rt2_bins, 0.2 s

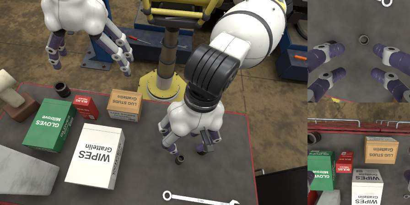R 720 -294 274, 0 0 -100, 0 100 0, 202, tips 29 -117 235, 29 116 235, -29 116 235, -29 -116 235. L 918 45 126, 15 4 -99, 24 -97 0, 57, tips 29 41 235, 29 -42 234, -29 -41 234, -29 41 234. Camera 1111 -78 748, -48 0 -88, -9 100 4

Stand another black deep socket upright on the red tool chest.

0 128 128 128 128 128 128 0 128 128 128 128 128 128 128 128 128 128 128 128 133 117 125 128 125 132 183 128 128 128 128 128 128 128 128 128 128 128 128
